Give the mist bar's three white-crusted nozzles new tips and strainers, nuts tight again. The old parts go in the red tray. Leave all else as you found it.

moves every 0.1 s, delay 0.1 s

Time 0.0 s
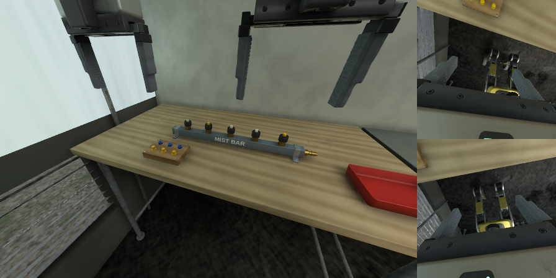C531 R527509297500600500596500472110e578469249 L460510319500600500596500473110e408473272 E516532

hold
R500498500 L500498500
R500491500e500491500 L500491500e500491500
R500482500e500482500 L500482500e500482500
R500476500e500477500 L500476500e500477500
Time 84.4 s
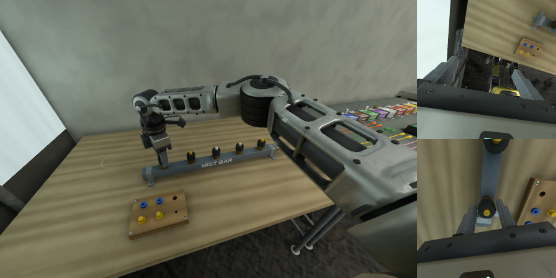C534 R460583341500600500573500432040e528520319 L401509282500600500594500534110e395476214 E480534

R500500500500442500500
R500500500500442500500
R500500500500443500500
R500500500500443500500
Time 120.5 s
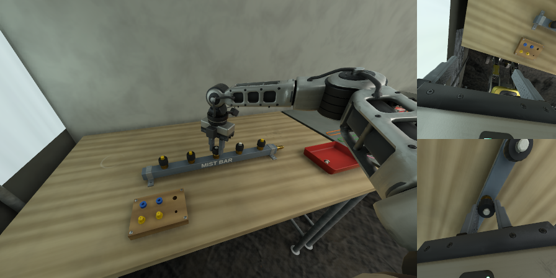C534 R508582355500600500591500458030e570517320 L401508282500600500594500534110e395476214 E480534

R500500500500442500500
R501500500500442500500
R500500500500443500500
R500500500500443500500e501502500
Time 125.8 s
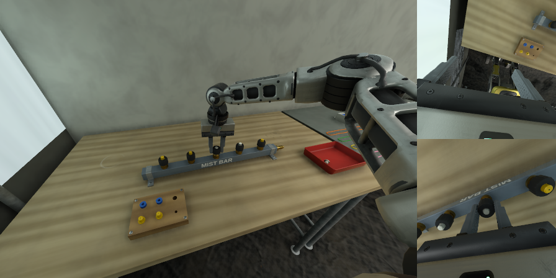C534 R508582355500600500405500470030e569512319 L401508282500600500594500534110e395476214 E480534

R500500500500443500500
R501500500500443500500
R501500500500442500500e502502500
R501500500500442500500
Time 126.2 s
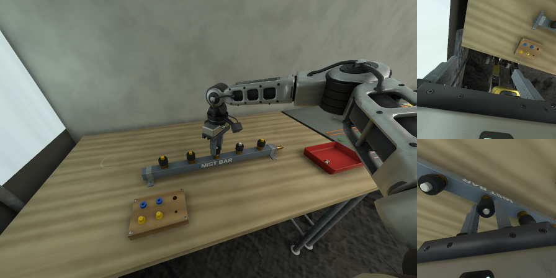C534 R508582355500600500458500409030e570514319 L401509282500600500594500534110e395476214 E480534

R501500500500443500500
R501500500500443500500
R501500500500443500500
R501500500500443500500e501502500
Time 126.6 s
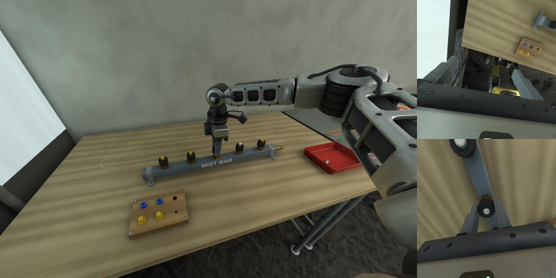C534 R508582355500600500539500408030e570516320 L401509282500600500594500534110e395476214 E480534

R501500500500442500500
R501500500500442500500
R501500500500443500500
R501500500500443500500
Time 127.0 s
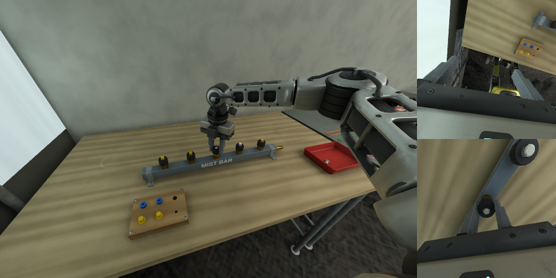C534 R508582355500600500595500468030e571518320 L401509282500600500594500534110e395476214 E480534

R500500501500443500500e500501500
R500500501500442500500
R500500501500442500500
R500500500500446500500
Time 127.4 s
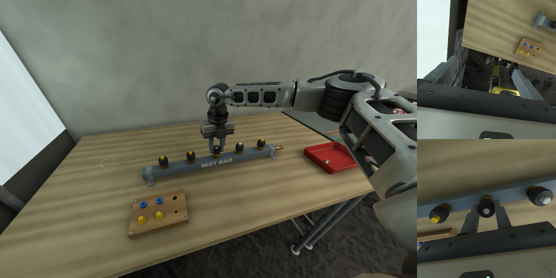C534 R508582355500600500587500549030e571519320 L401509282500600500594500534110e395476214 E480534

R500500500500466500500
R500500500500487500500
hold
hold
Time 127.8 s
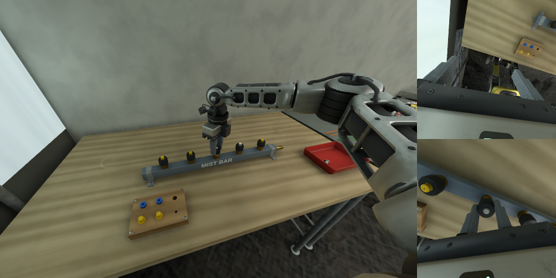C534 R508582355500600500561500580030e571520320 L401509282500600500594500534110e395476214 E480534

R500500500500502500510
R500500500500507500500
R500500500500524500500
R500500500500542500500e498495500
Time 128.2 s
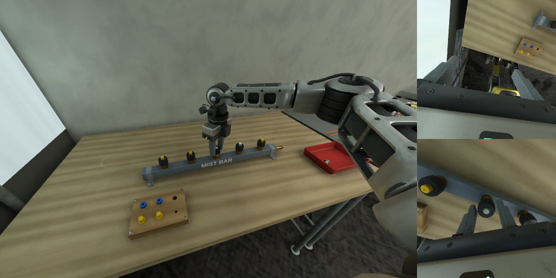C534 R508582355500600500567500574040e571519320 L401509282500600500594500534110e395476214 E480534

R500500500500552500500
R500500500500555500500
R500500500500556500500
R500500500500557500500e500495499
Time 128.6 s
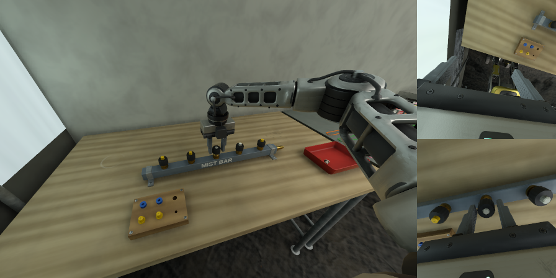C534 R508582355500600500600500508040e571518320 L401509282500600500594500534110e395476214 E480534

R500500500500557500500
R499500500500557500500
R500500500500557500500
R500500500500557500500e499494499
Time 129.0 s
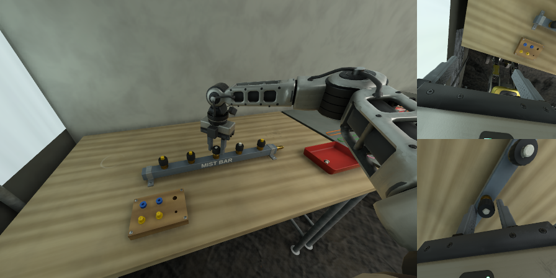C534 R508582355500600500573500432040e570516320 L401509282500600500594500534110e395476214 E480534

R500500500500556500500
R500500500500556500500
R500500500500557500500
R500500500500553500500
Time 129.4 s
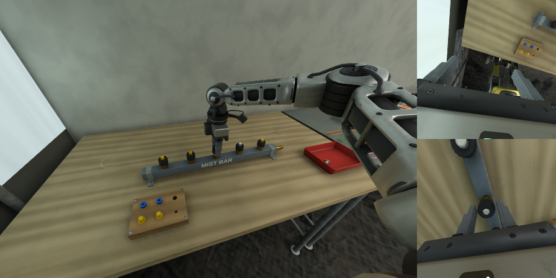C534 R508582355500600500500500400040e570514320 L401509282500600500594500534110e395476214 E480534

R500500500500534500500
R500500500500509500480
R500500500500479500500e499498500
R500500500500456500500
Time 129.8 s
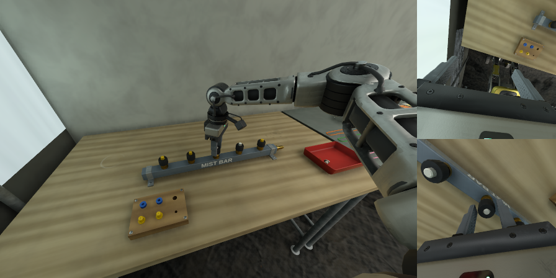C534 R508582355500600500465500406031e570514319 L401509282500600500594500534110e395476214 E480534

R500500500500445500500
R500500500500443500500
R500500500500443500500
R500500500500443500500e501502500
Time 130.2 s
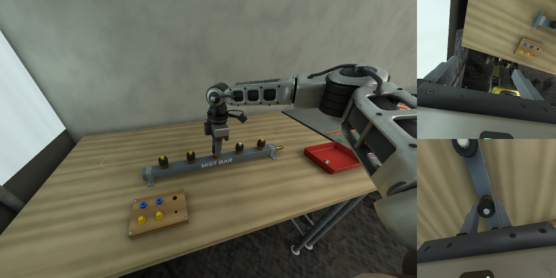C534 R508582355500600500542500409031e570516320 L401509282500600500594500534110e395476214 E480534

R500500500500443500500
R500499500500443500500
R500499500500444500500
R500499500500444500500
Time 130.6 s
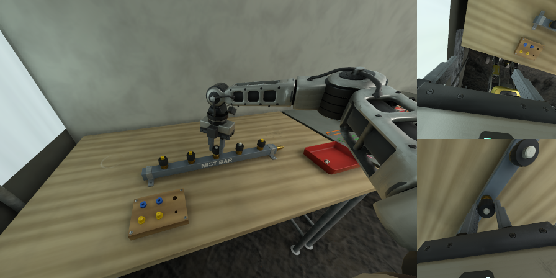C534 R508582355500600500595500469031e571518320 L401509282500600500594500534110e395476214 E480534

R500499500500443500500e501502500
R501500500500443500500
R500500500500443500500
R500500500500447500500
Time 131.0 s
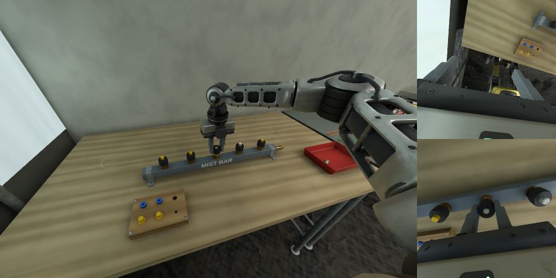C534 R508582355500600500587500549031e571519320 L401509282500600500594500534110e395476214 E480534

R500499500500466500500
R500498500
R500498500500498500500
hold
